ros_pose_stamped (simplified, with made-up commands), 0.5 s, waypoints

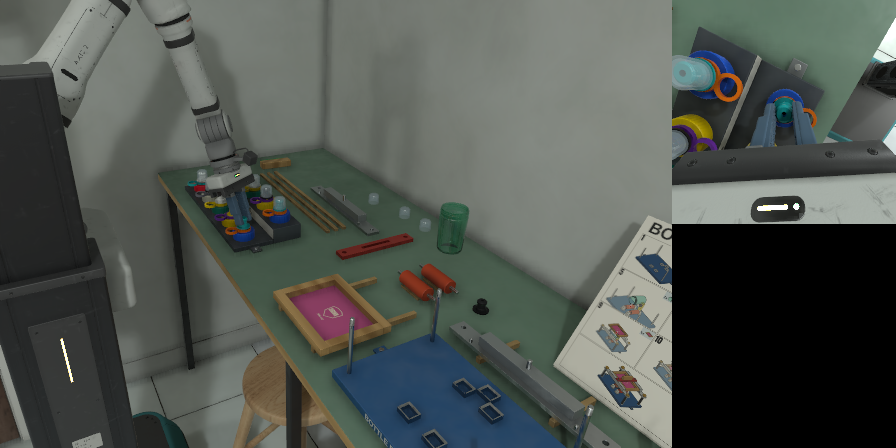R 107 -422 63, -26 -16 -95, -51 86 -1, 19. Base. Camera -986 -26 631, 76 -46 -45, -50 -86 3
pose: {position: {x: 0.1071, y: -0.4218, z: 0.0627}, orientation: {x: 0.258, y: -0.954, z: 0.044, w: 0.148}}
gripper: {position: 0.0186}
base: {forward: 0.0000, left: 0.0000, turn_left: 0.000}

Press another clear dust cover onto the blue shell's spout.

pose: {position: {x: 0.1071, y: -0.4216, z: 0.0630}, orientation: {x: 0.258, y: -0.955, z: 0.040, w: 0.144}}
gripper: {position: 0.0313}
